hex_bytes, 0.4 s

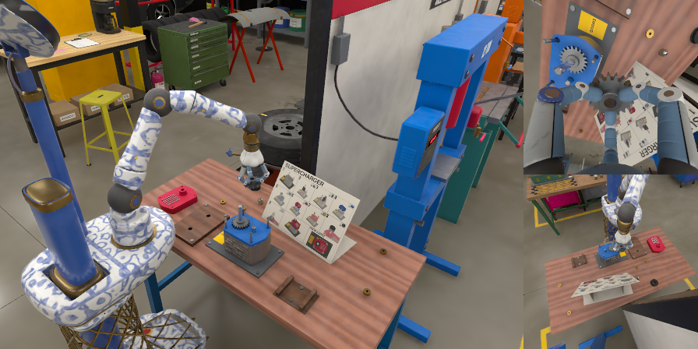R -34 850 1227, 0 100 0, 70 0 71, 26, tips 0 -21 132, 18 10 131, -18 10 131. Base. Camera 1124, 0 55 83, 100 0 0

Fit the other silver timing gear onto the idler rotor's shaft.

49351383180B8069B5ECA80080D7F6800800800800800800800800800
